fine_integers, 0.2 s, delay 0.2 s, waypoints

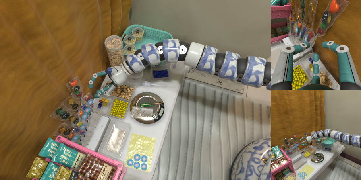R 962 319 443, 33 87 -38, 83 -45 -32, 38, tips 0 -27 147, 24 13 146, -23 14 146. Camera 570 471 1185, 32 -32 -89, -74 -67 -3
96214,31856,44279,-19173,-8796,-10037,3845,0,-2740,14683,2359,1334,14637,-2342,1376,14637

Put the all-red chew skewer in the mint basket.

95794,32837,43494,-19200,-8799,-10060,3852,0,-2684,14680,2401,1392,14716,-2392,1358,14716
